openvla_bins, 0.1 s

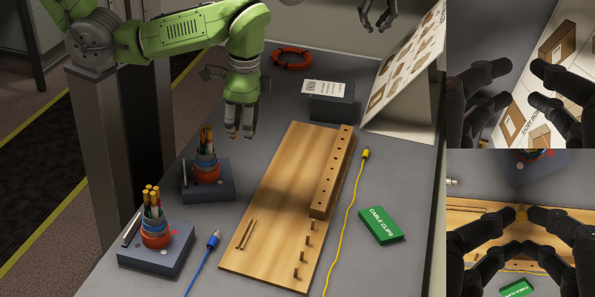R 40 -37 1100, 0 80 61, 25 -59 77, 8, tips 19 -11 147, 18 13 147, -18 7 146, -18 -6 146. L 443 -360 1536, 0 79 61, 100 -1 2, 15, tips 18 16 147, 18 -15 147, -18 -15 147, -18 15 147. Base. Camera 1626, 0 -79 -61

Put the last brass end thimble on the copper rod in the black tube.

126 125 128 128 118 119 0 128 128 128 128 128 128 128 128 128 128 128 128 128 128 128 128 128 128 31 128 128 128 128 128 128 128 128 128 128 128 128 128 128 128
